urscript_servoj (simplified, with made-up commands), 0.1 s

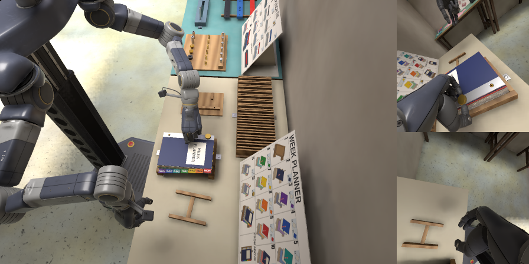R joints 73 74 -80 94 73 -102 127, 444 -365 186, 20 54 -82, -28 -77 -57, 29, tips 14 25 124, 23 68 126, 7 69 125, -10 40 66, -22 39 59. L joints 29 55 -85 85 68 -57 -22, 466 -21 87, 0 1 -100, -29 96 1, 14, tips 18 -27 106, 18 -67 108, 7 -44 73, -10 -41 64, -22 -40 57. Torso joints 629. Base. Camera 694 -528 956, -19 52 -84, 96 28 -5
right: servoj([1.2783, 1.2876, -1.3973, 1.6378, 1.2661, -1.7763, 2.2239])
right: rq_move(178)
right: set_thumb([0.014, 0.025, 0.124])
right: set_index([0.023, 0.068, 0.126])
right: set_middle([0.007, 0.069, 0.125])
right: set_ring([-0.010, 0.040, 0.066])
right: set_little([-0.022, 0.039, 0.059])
left: servoj([0.4982, 0.9575, -1.4755, 1.4907, 1.1783, -1.0024, -0.3895])
left: rq_move(218)
left: set_thumb([0.018, -0.027, 0.106])
left: set_index([0.018, -0.067, 0.108])
left: set_middle([0.007, -0.044, 0.073])
left: set_ring([-0.010, -0.041, 0.064])
left: set_little([-0.022, -0.040, 0.057])
set_torso([0.629])
set_base([0.000, 0.000, 0.0000])

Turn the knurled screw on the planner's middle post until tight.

right: rq_move(179)
right: set_thumb([0.015, 0.025, 0.124])
right: set_little([-0.021, 0.039, 0.059])
left: servoj([0.5286, 0.8641, -1.5009, 1.6328, 0.7581, -1.0238, 0.1748])
left: set_ring([-0.010, -0.041, 0.065])
left: set_little([-0.022, -0.040, 0.059])
set_base([0.000, 0.000, -0.0004])
